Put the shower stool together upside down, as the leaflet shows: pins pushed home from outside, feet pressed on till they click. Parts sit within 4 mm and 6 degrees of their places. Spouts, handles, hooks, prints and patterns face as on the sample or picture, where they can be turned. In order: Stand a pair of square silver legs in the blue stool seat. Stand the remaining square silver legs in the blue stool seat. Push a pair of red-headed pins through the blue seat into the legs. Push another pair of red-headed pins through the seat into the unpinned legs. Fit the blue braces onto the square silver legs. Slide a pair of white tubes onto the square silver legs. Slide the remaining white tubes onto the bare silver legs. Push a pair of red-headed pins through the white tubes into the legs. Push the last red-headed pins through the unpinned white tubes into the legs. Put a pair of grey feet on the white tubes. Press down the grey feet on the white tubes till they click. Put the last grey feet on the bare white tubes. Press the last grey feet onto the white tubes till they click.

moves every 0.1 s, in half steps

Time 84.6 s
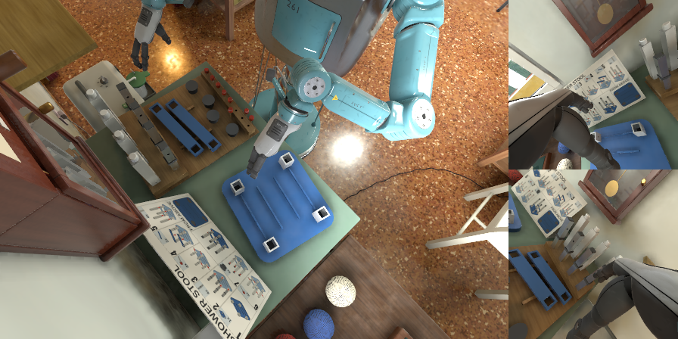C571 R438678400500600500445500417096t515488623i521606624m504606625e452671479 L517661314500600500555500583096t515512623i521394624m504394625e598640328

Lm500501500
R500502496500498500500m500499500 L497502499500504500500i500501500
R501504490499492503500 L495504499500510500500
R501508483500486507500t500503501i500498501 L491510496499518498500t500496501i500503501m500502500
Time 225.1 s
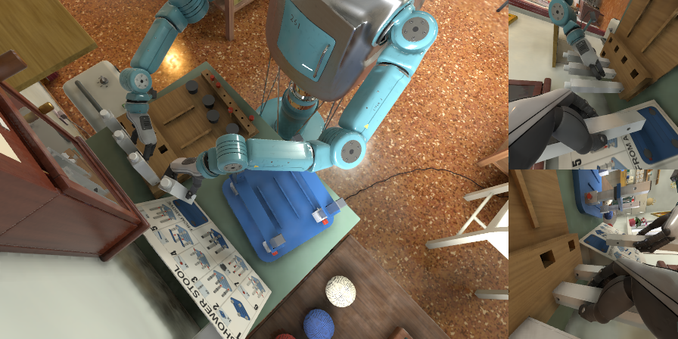C571 R422710331448574457563500423028t516525625i521568626m504568626e463657430 L463686295475582448588496453025t515474624i521434625m504434625e564657317

Rt500507498i500495498m500497498
Rt501517495i499489497m500493497
Rt502525492i499485495m500491497
Rm500492497
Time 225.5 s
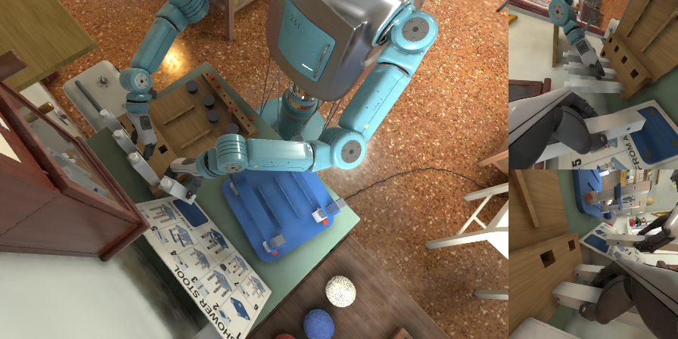C571 R422710331448574457563500423026t516526624i521567625m504567625e463657430 L463686295475582448588496453025t515474624i521434625m504434625e564657317

Rt502524492i500484495m500490497
hold
hold
R500482500
R500462500
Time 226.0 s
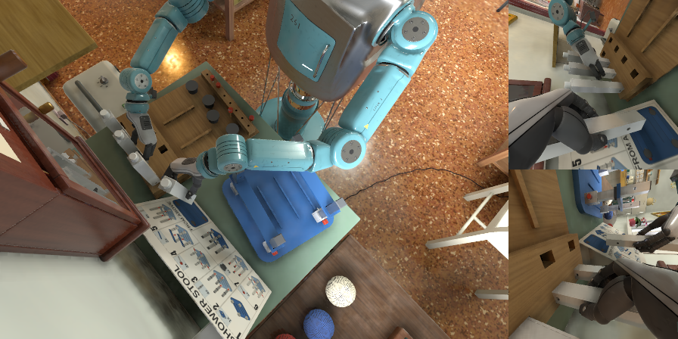C571 R422709331448574457563500423025t516526624i522567625m504567626e462656430 L463686295475582448588496453025t515474624i521434625m504434625e564657317

R500446500 L506496497500502500500
R500442503e476468519 L517490491500506500500
R509448508501500501500 L542474477499512501500
R519454515500502503500 L565456462500518503500
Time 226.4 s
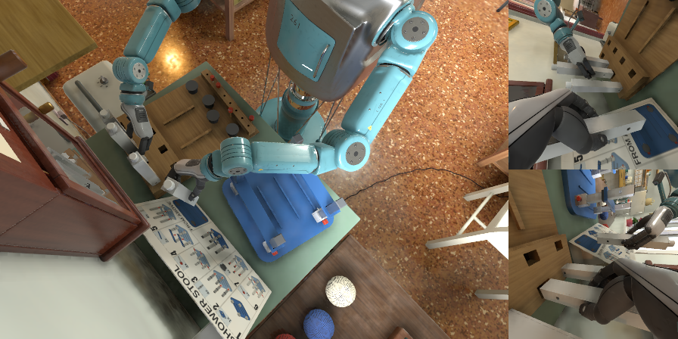C571 R422698332448574458563500422025t516526624i522567625m504567626e458651434 L467684293473581448586497449025t515474624i521434625m504434625e568657315

R536454524500504503500 L580444455500522503500
R551446531 L582438457499524501500
R565438533500504500500 L582436459499522501500
R574434530500504500500 L580434461499522501500
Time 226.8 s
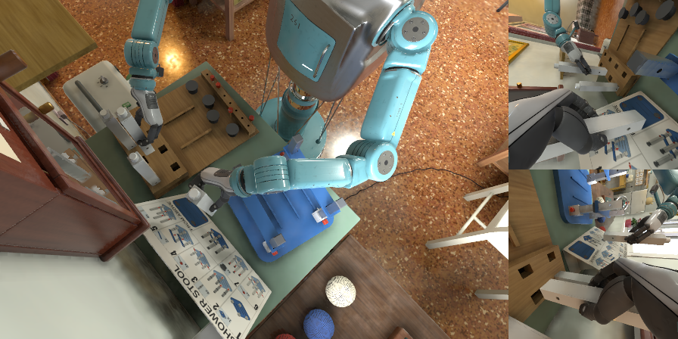C571 R432688338445573459561502421025t516526624i522567625m504567626e451644446 L483671284464580453577498436025t515474624i521434625m504434625e582653307

R582434522500504500500 L579438462499520501500
R588434513500504500500 L575444464499518504500
R592436503499506499500 L569450467499518504500
R592438495499506499500 L566456470499516501500
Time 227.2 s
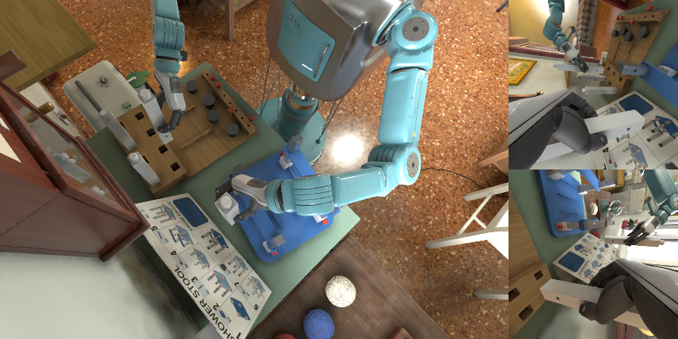C571 R450674341443573461558501419025t516526624i522567625m504567626e450640449 L498660277455579458567499426025t515474624i521434625m504434625e593649304

R595442483500506497500e508474457 L562462471499514501500
R593446473501504499500 L559468474497514503500
R593450465501504499500 L555474475497514503500
R593456456500506497500 L553478477499512501500
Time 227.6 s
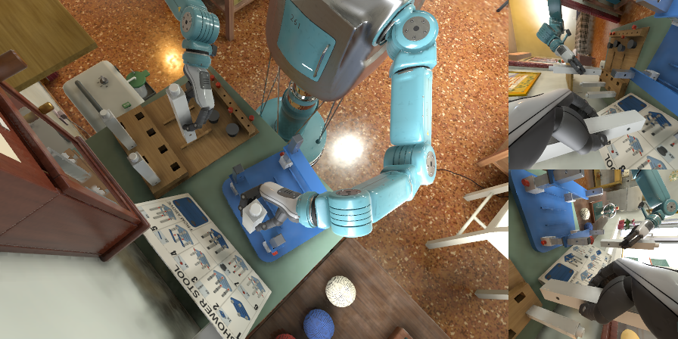C571 R469663336443573463555501417025t516526624i522567625m504567626e452635438 L511653272449577461559498419025t515474624i521434625m504434625e600645302

R587458448499506499500 L551482477499512501500
R586462441500504500500 L548488480497512503500
R584466437500504500500 L545492480499510504500
R581470434499504499500 L544496481499508501500
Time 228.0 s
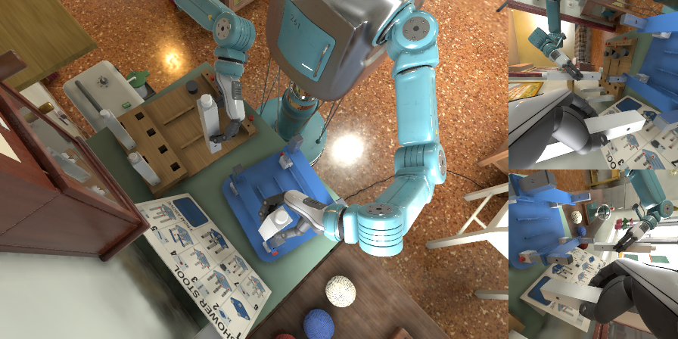C571 R487655324442574465552501415025t516526624i522567625m504567626e462630420 L521650267445575465552499415025t515474624i521434625m504434625e605644302

R571474436499504499500e563472430 L538496484499508501500
R562480440e559462443 L530498487499508501500
R546484453499502499500e549458456 L524500490
R531490466e535464473 L515502493500502500500
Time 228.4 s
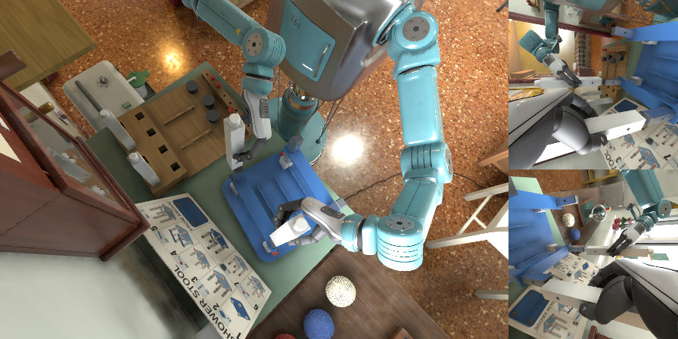C571 R500651312442574467550500413025t516526624i522567625m504567626e475623407 L527650264442575467548498412025t515474624i521434625m504434625e607643302

R514494483e518478487 L508500497
R504496496
R500500503500500500500
R499500501
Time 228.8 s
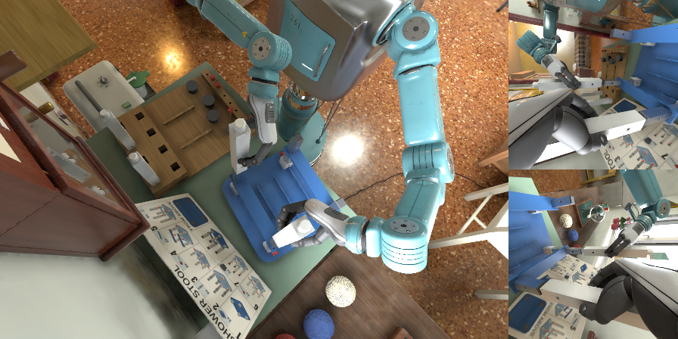C571 R502650310442574467550500413025t516526624i522567625m504567626e477620406 L528650264442575467547498412025t515474624i521434625m504434625e608643302

hold
R500504500499498501500 L499504501
R501512501500496503500e496498504 L499512501500502500500
R500520503500496503500e494494506 L499520499
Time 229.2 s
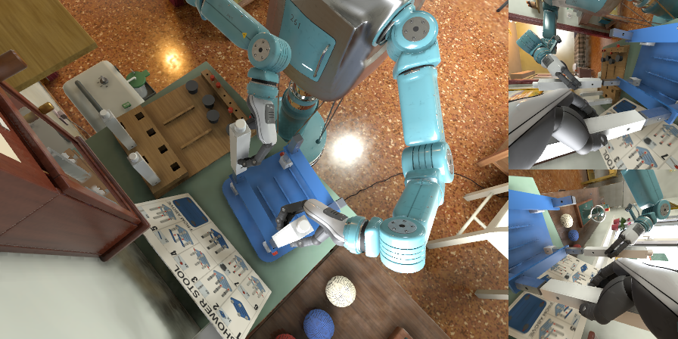C571 R502651310442574466551500414025t516526624i522567625m504567626e477621406 L528651264442575468547498412025t515474624i521434625m504434625e608643302

R501522501e496496504 L500524500
R500522500e497500503 L500524500
R500520500 L500522500
R500514500 L500516500
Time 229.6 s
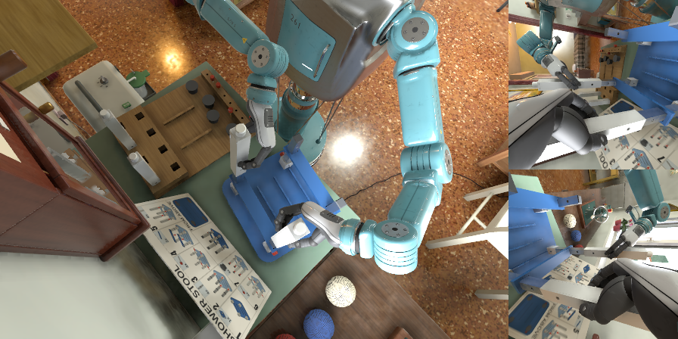C571 R502655310441573465551500414025t516526624i522567625m504567626e476620406 L528655264442575468547498412025t515474624i521434625m504434625e609645303

R501508501
hold
hold
R500500500
hold
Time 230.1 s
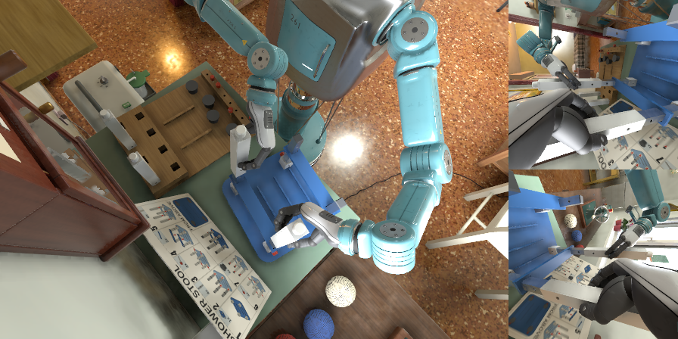C571 R502657310441573465551500414025t516526624i522567625m504567626e476621406 L528657264442575468547498412025t515474624i521434625m504434625e609646303

hold
R500514500 L500514500
R500530500 L500530500t503475492
R500548500 L500548500
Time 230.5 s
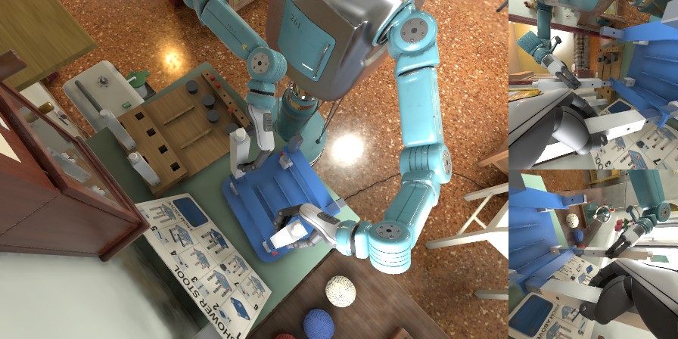C571 R502661310441573465551500414025t516526624i522567625m504567626e476623406 L528661264442575468547498412025t516474624i521434625m504434625e610647303

R500554500 L501554501
R501556501 L501554501
R500548500 L501548499e510514504
R500536500 L500536500
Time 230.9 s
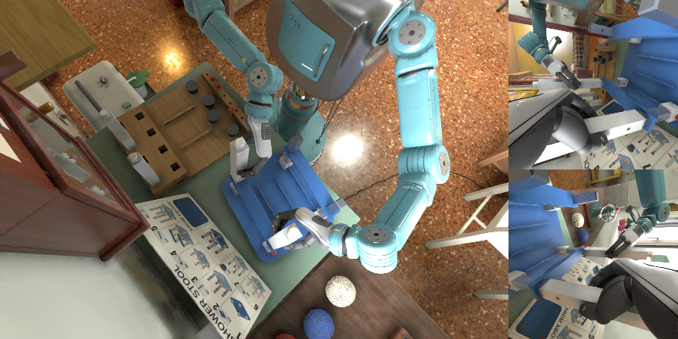C571 R502672310441573465551500414025t516526624i522567625m504567626e476630406 L528672264442575468547499412025t516474624i521434625m504434625e612651305

R500526500 L503526500
R501512501 L501512501
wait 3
Rt501518495i498487496m501492497 Lt502481495i499513496m500507498
Rt500506499i499496499m500497499 Lt501493499i500505499m500502499
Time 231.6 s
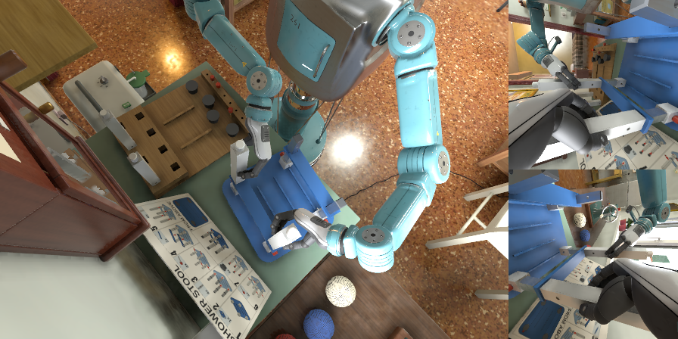C571 R502675310441573465551500414026t516526624i521567625m504567626e476632406 L528675264442575468547498412025t516474624i521434625m504434625e612652305

Rt500499500i500501500m500501500 Lt500501500i500499500m500499500
Rt500499500i501501500 Lt500501500
Rt500499500i501502500m500502500 Lt500501500i500498500m500498500
Rt500498500i501502500m500502500 Lt500502500i500498500m500498500
Rt500495500i500506500m500507500 Lt500505500i500494500m500494500
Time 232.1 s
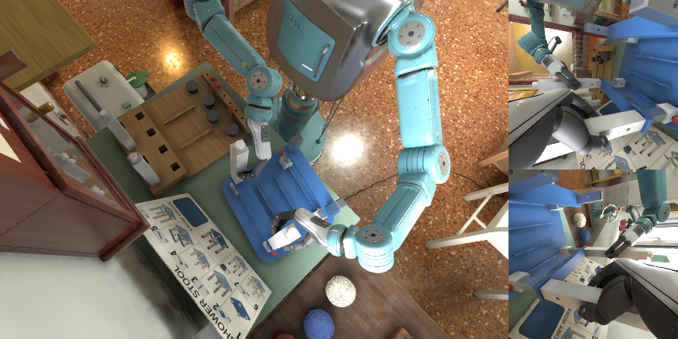C571 R502675310441573465551500414031t516523624i522569625m504569626e476632406 L528675264442575468547498412031t516477625i521431626m504431626e612653305

Rt500492500i500507500m500508500 Lt500508500i500492500m500492500
Rt500494500i499506500 Lt500506500
Rt500497500 Lt500503500
hold
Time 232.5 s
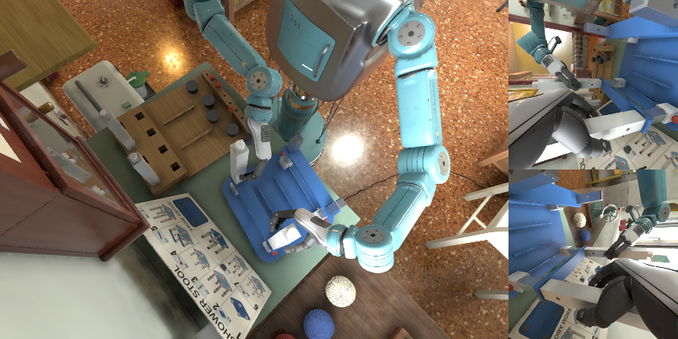C571 R502675310441573465551500414045t515517624i521576625m504577626e476632406 L528675264442575468547498412045t515484625i521423626m504424626e612653305

Rm500500499
hold
Lt500499500
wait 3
L500498500
R503496500 L503496500
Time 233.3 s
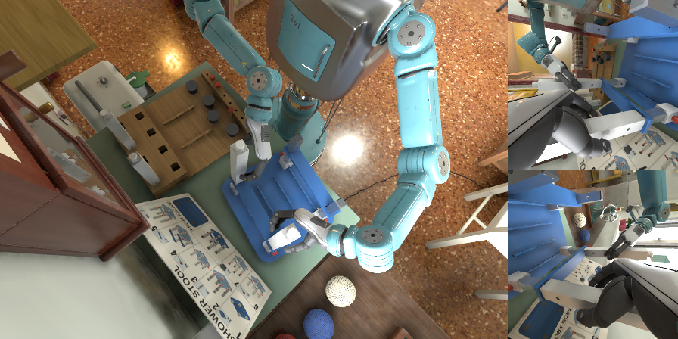C571 R502675310441573465551500414045t515516624i521577625m504577625e476632406 L528675264442575468547498412045t515483625i521423626m504423626e612652305

R511486506 L510486504
R520476511e500478500 L519476510
R526466517501498496500 L526468517
R527460521507498490500 L527466518499502501500t500501500m500499500
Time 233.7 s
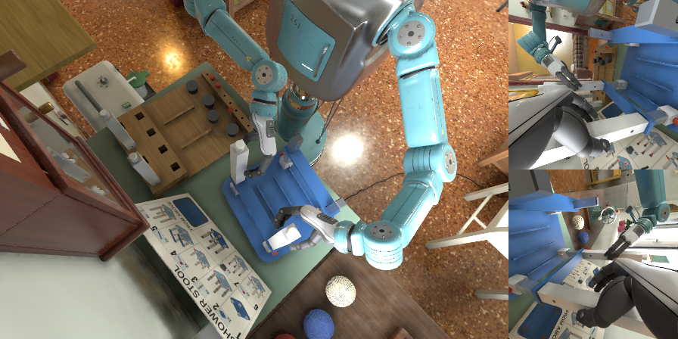C571 R506670312442574465552500414045t515516624i521577625m504577625e476629406 L532670266442575468547498412045t515483625i521423626m504423626e616651305

R523464522513498481500 L520476520497502503500
R516470524517498474500t500499500i500501500m500501500 L512488522496502504500i500499500
R507478532518496470500e478482520 L503500534494502506500
R499484541518496470500i500502500m500501500e469486526 L496508547493504507500t500501500m500499500
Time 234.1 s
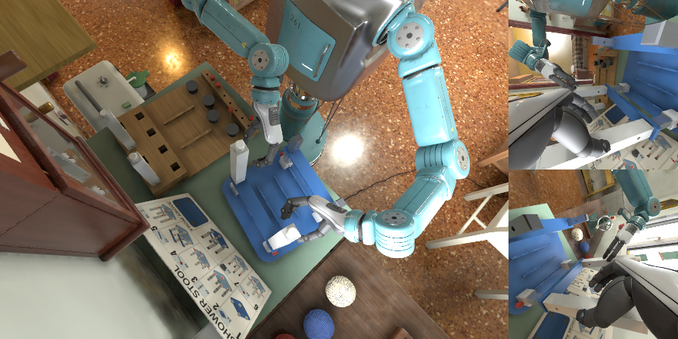C571 R510664318456586473554500416046t515516624i521577625m504578625e473625408 L535667271439572466546497411046t515484625i521422626m504422626e624650307

R488492552517494472500i500501500e457500542 L491518564492504506500
R472502560515490473500t500499500i500501500m500501500e451516547 L485528578490504504500t500502500i500499500m500499500
R455512557511488477500i500501500e447522560 L483532589490504504500
R443522547507488484500t500498500m500502500 L481538594492504503500i500498500m500499500
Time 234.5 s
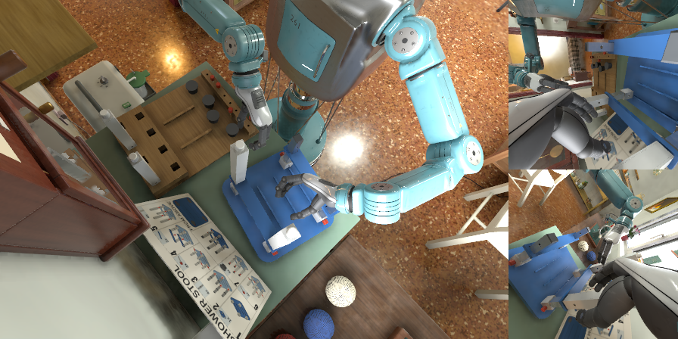C571 R505664330475595480559498419048t515515624i521579625m504579625e464627418 L532672286436567463544492410048t515485625i521422626m504421626e633651311

R434524528501490493500i500501500 L487532582492502503500
R432524512497490500500 L492526568492502500500
R443518501496492504500 L498514548494502500500
R460514495497494503500 L500508528497502500500
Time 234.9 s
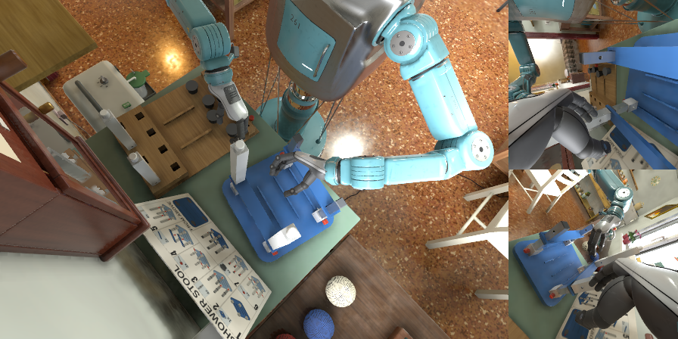C571 R492669333479595477564496424051t515514624i521579625m504580625e458632427 L530677301435564460543487411050t515486625i521420626m504421626e637650313

R480506495 L502504513
hold
hold
hold
B500497500
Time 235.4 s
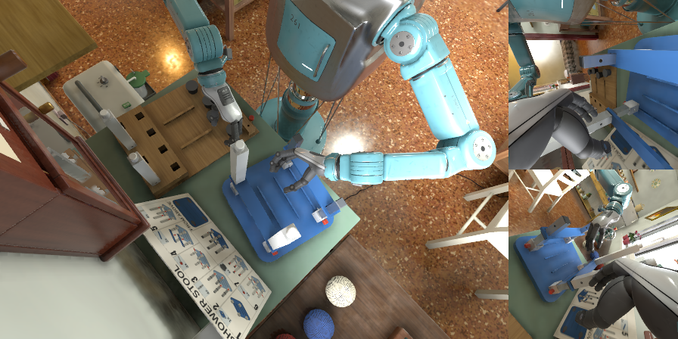C571 R490670333478595476565496424051t515514624i521579625m504580625e458632427 L530677303435564460542487410050t515486625i521420626m504421626e638649313

B500488501
B500475503
B500461505
B500451507
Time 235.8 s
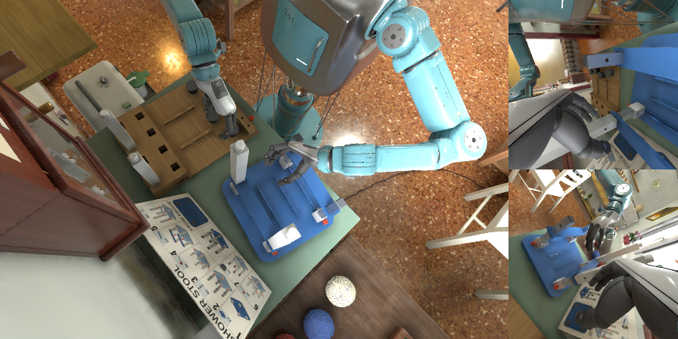C571 R484670339478595476566496425051t515514624i521579625m504580625e451632434 L525678309435564459543487411050t515486625i521420626m504421626e632649321

B500443508
B500439508
B500439508
B501441507
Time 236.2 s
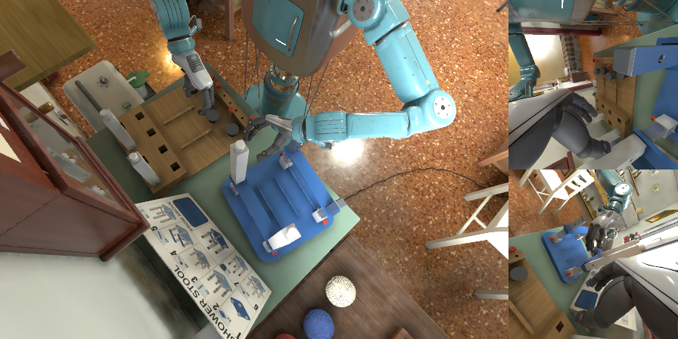C571 R471670354479595476568496426051t515514624i521579625m504580625e434632450 L512677326436564458545487412050t515486625i521420626m504421626e618649342

B501446507
B500454506
B500465505
R503500497 B500478503
